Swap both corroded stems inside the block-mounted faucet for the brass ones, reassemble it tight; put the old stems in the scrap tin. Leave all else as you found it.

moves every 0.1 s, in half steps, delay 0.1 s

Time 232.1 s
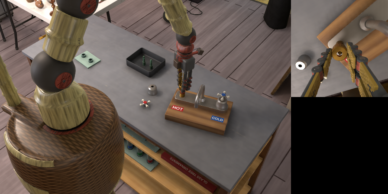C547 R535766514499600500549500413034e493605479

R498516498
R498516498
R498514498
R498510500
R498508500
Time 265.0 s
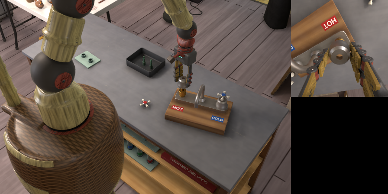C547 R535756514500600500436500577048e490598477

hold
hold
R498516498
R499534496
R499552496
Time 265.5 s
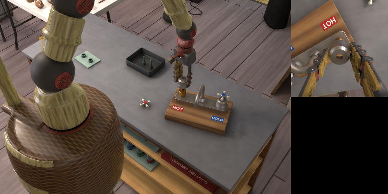C547 R535758514500600500436500577048e491599477

R498552498500498500500
R498540498500488498500
R498524500500476498500
R498514500500466498500
R496514499500464500500
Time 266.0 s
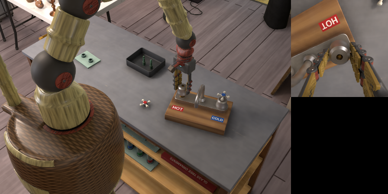C547 R535769514500600500426500567048e494608480

R498512500502464500500
R498514500500464500500
R500514498500466500500
R498512498500468500500
R498504500500480498500
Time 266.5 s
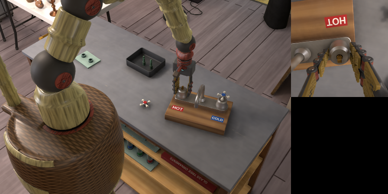C547 R535774514500600500409500541048e496612481

R496500499500492498500
hold
R498498498
hold
R498498498500500500516
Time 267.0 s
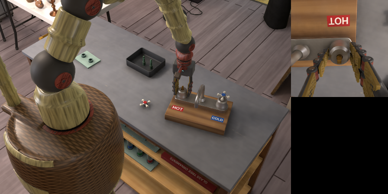C547 R535774514500600500407500538048e496612481

hold
hold
hold
hold
hold
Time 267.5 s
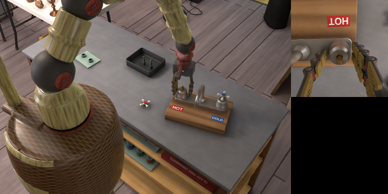C547 R535774514500600500407500538062e496612481

hold
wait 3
R498478500
R498458500
R500438500
R496432497500500500506
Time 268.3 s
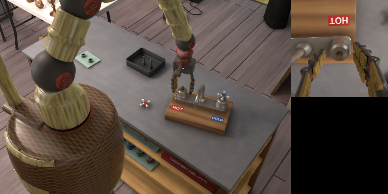C547 R535767514500600500407500538064e494607480

R488426498500504500500
R472434498500510502500
R436464497500522502500
R401500498500534500500
R383530497500546500500
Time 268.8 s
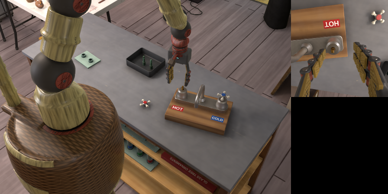C547 R527756514500600500412500548068e487596477

R383544497500552500500
R389556496500554502500
R395564497500552502500
R408572496502548502500
R422574495502540502500
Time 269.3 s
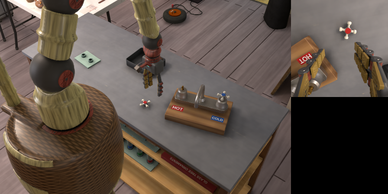C547 R497771514501600500444501583070e476602488

R448562494502528502500
R474546496502516500500
R494522499502506500500
R499506496
hold
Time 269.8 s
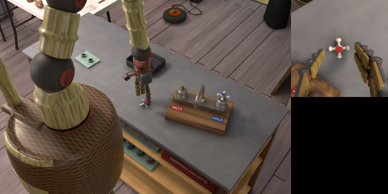C547 R490782514500600500456500590070e475611493

hold
hold
hold
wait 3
R503518496
R503538496
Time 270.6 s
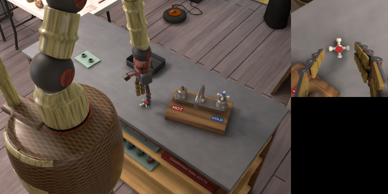C547 R489782514500600500456500590070e475612493

R503544494
R502532498500500500476
R500516498
R498506498
hold
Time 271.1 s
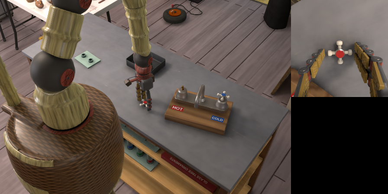C547 R490791514500600500456500590070e477619496

hold
hold
hold
hold
hold
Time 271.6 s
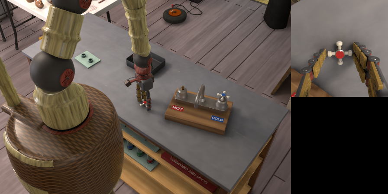C547 R490791514500600500456500590060e477619496

hold
hold
hold
R505474497500496500500
R512448498500490500490
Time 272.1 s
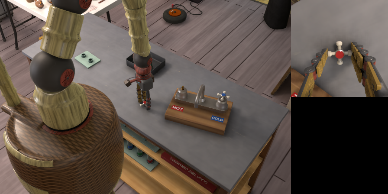C547 R490791514500600500456500590054e477618495

R535416499500478500500
R557400498500468500500
R581394500500458500500
R595400500500452500500
R607412502498448500500
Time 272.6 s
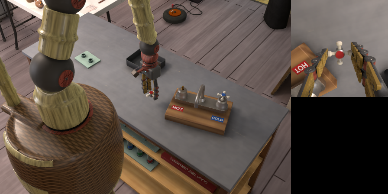C547 R502769514500600501435499576054e480600484

R615422503498450500500
R619442501498454500500
R617462501500460498500
R585496498500472498500
R549518499500484498500
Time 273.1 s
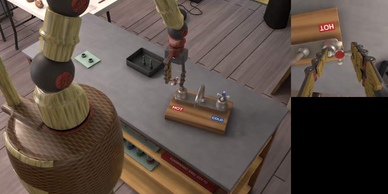C547 R531755514499600500410499544054e489597477

R514522498
hold
R496496499500500498500
hold
hold
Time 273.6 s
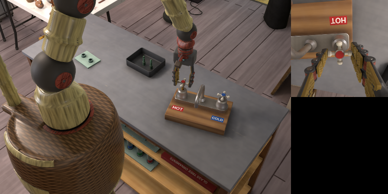C547 R535758514500600500408500540054e491600477

hold
R498498500
hold
R496496499
R496496499
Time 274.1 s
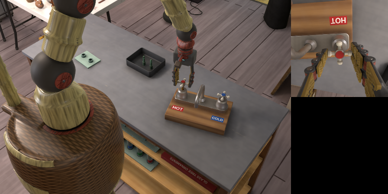C547 R535758514500600500408500540054e491600477

hold
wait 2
R498500498
R500504498
R500508498
R498508498
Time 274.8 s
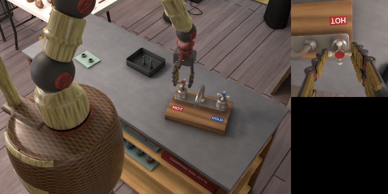C547 R535759514500600500408500540054e491601478

R496508497
R496506497
R496508497
R498510498500498500500
R498514498
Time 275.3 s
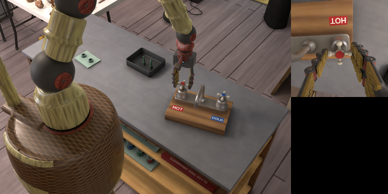C547 R535761514500600500408500540054e492603478

R496514497
R496516497
R496516497
R497518495
R497516495
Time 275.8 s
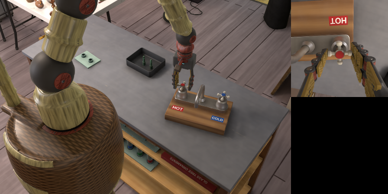C547 R535763514500600500408500539054e493604479

hold
hold
R498510498
R498504498500500500517
R498500498
